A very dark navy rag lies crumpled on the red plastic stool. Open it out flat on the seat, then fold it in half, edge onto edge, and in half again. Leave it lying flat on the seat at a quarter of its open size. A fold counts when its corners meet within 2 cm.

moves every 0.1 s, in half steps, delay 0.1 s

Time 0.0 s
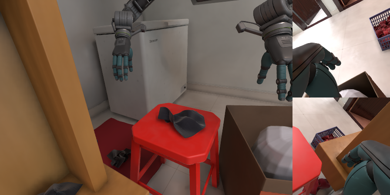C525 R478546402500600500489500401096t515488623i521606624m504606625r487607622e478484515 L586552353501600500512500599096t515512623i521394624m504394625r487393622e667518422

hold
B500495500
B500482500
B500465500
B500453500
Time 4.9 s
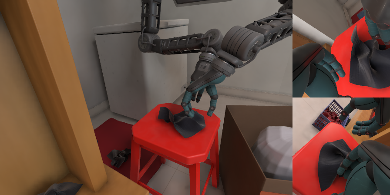C525 R547575395487598517447508415038t515520624i521573625m504573625r488574622e501526471 L539572357502597478595491470038t515479624i521426625m504427625r488426622e634501403

R485512502e468488472
R494504501e489496488
hold
hold
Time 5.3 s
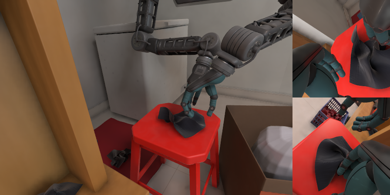C525 R545577395487598518447508416038t515520624i521573625m504573625r488574622e493523465 L539572357502597478595491470038t515479624i521426625m504427625r488426622e634501403

hold
R498502499 L499504502
R495514497500494500500 L494526510500494500500
R491528496500488500500 L484554521500488500500
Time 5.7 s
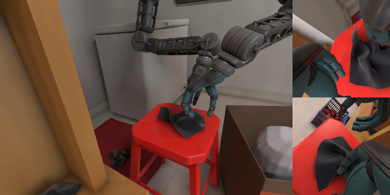C525 R545577394487598518447508416038t515520624i521573625m504573625r488574622e493523465 L539572357502597478595491470038t515479624i521426625m504427625r488426622e634501403

R489538498502488501500 L483570522500488500500
R490544501502490501500 L488568516500490500500
R497544498 L496556507
R499542497 L500544500
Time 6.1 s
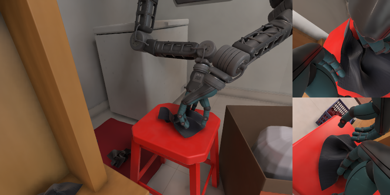C525 R542585394485597518454509412038t515520624i521573625m504573625r488574622e492523465 L536585361504598478597491478038t515479624i521426625m504427625r488426622e629505407

R503530499 L501528498
R502516501 L500514500
L499508502
R501508506i501503501 L502508501
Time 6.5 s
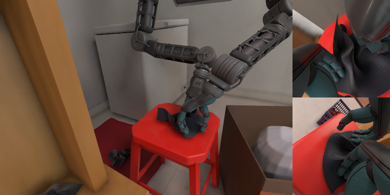C525 R543589393485597517454508412036t515520624i520570624m504573625r488574622e493523465 L536590361504597478597491478038t515479624i521427625m504427625r488426622e625506409

R501506506i501504501 L504508500
R498506506i501505501
R489506517503498499500 L511508502499488497500
R479506529503496499500i501505501 L517506504499474497500i500498501
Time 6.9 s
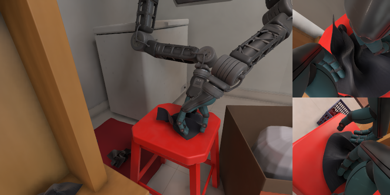C525 R543589393485598516454508412037t515520624i521571625m504573625r488574622e492523466 L536590361503598478597492478037t515479624i521428625m504427625r488426622e625506409

R470506540503494499500 L523508505499466497500
R467506543502494501500i501503501 L526508507501464498500
R467508543502494501500 L531508511501464498500
R471508541503494499500m500500501 L538510515501464498500
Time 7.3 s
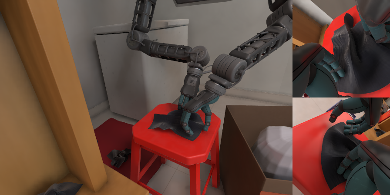C525 R537589399485598515457507410039t515520624i522575625m504574625r488574622e486522470 L539590361508598479600492501039t515479624i521425626m504427625r488426622e631509411

R471508541504494500500 L542508520499466497500i501502500
R471508541504496500500i499500500 L543508525499468497500
R471508541504496500500 L542510531501470498500
R475508539504496500500i499499500 L543510533501470498500i501502500
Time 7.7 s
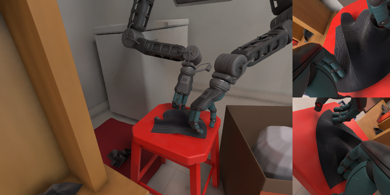C525 R532589405485598515461508408040t515520624i522576626m504574626r488574622e479519476 L546590364512597481597492523039t515479624i521426626m504427625r488426622e639513417

R477506535503496502500i500499500m500499499 L542510534502472497500
R479506532502496501500i500498500 L542510534500476496500
R481506530503496499500 L537510538500478496500i500502500
R480506528503496499500i500498501 L535510542502478497500
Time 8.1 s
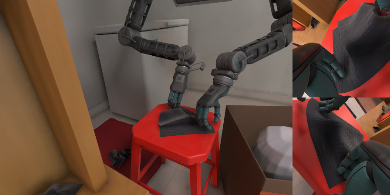C525 R528589410484598514464507407038t515520624i521574625m504573625r488574622e474517480 L553590370515598484591492540038t515479624i521426626m504427625r488426622e646517424

R482506529 L531510544502478497500i500502500
R482506529502498501500m500501500 L529508544501478498500
R482508529503498502500i499499500 L526510548501480498500
R483506527504496500500 L523510550502482497500
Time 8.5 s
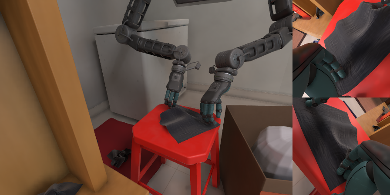C525 R525588414484598513466507406038t515520624i521573626m504573625r488574622e470514483 L559590378517598486585493553038t515479624i521427625m504427625r488426622e650521433

R484506525 L520508551502482497500
R484506525503498499500 L517508551502482497500
R485506524502498501500 L514510552501484498500
R486506522 L512510548502486497500i501500500
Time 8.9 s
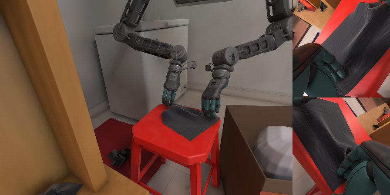C525 R522588418484598513468508406038t515520624i521573626m504574625r488574622e467511485 L561590386519598489578492562038t515479624i521428625m504427625r488426622e653523442

Ri500500499 L509508534
R495506511 L507508519
hold
Ri501501500 Li501499500
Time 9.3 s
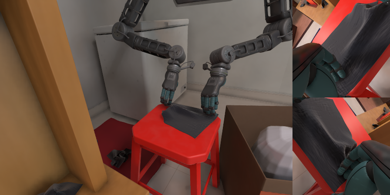C525 R521589419483598513468508405038t515520624i521573625m504574625r488574622e465510486 L562590391519598490575492566037t515479624i521428625m504427625r488426622e653524447

hold
R499504509i501501501 L505508510
R502504511 L509508515501500498500
R505506515 L513508520i500499501
R507506519 L515508521
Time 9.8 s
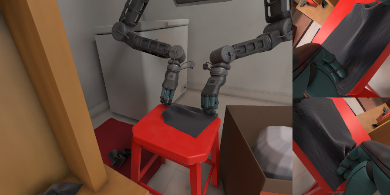C525 R521588420483598513468507405039t515520624i521574625m504574625r488574622e465510486 L563590392519598490575492566038t515479624i521427625m504427625r488426622e654524447

R509504520498498503500 L516506520496500502500
R507500519484498506500i500498500 L515502517488500511500
R510498518471500508500i500497500 L515502517482500524500
R517502514463500505500 L514504516481504533500i500502500
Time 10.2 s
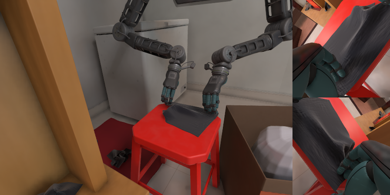C525 R522588422480598506469500405039t515520624i521574626m504574625r488574622e466510488 L565590395514598484575500566038t515479624i521426626m504427625r488426622e658524451

R522506507460498503500i500499500 L511508512482506536500i500501500
R523510501458498502500 L510510506483508537500
R518510502460496503500m500499500e518510509 L507510507483510537500
R512512503460496503500 L506512506482510539500
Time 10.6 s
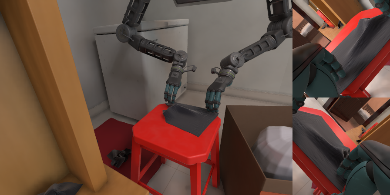C525 R526589422478595479470473409038t515520624i521573626m504574625r488574622e469512493 L566592397489595473574527561038t515479624i521427626m504427625r488426622e666522460

R507512500460494503500t500502500i500498500r500499500 L503512502484512540500t500499500i500501499m500501500r500501500
R500512500461494501500t500506499i499496499m500499500 L503514499485512538500
R496512495460494503500t500501500i500498500r500497500 L502512494485514535500i500502500r500503500
R490510489460494503500t500505500i500496500m500498500 L497512491483514537500t500495500i500504500m500501500
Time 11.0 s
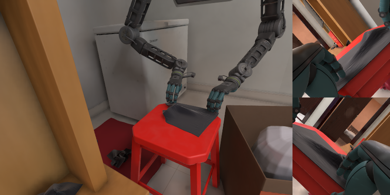C525 R527591421478586453474449418033t515523624i521570625m504572625r488573622e473514494 L566594397462586465569551551036t515479624i521428625m504427625r488427622e663522474

R491508487467494503500t500498500i500501500m500501500r500496500 L494506487487510532500t500496500m500505500r500505500
R495502490482496503500t500504500i500498500m500499500r500497500 Lt500496500i500503500
R498498496t500502500i500496500m500497500r500496500 L496494495497502505500m500501500r500505500
R500496500500500500500m500495500r500496500 L500494500t500498500i500502500m500503500
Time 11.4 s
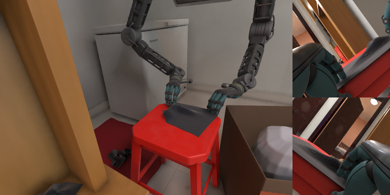C525 R525592419478575437478434429030t515525624i521569625m504572625r488569622e476516493 L564594395446575462561566543028t515475624i521432625m504432625r488432622e652524479

R501496503t500503500i500495500r500495500 L502496504t499497500i500505500m500505500r500505500
R501496503i500496500m500495500r500496500 L502496504t499496500m500505500
R501496503t500503500i500495500m500495500r500495500 L501496503t500496500i500504500m500505500r500505500
R502496504t500503500i500496500r500496500 L502496501t500496500i500505500m500505500
